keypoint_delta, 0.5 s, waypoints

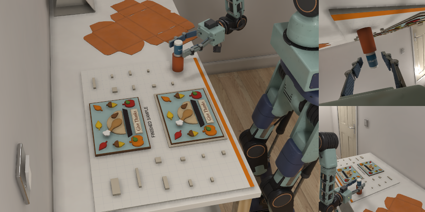R 73 917 1373, -81 7 -58, 58 0 -81, 70. Base. Camera 1018, 0 66 75, 100 1 0

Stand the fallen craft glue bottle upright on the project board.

R554485539 B500500500
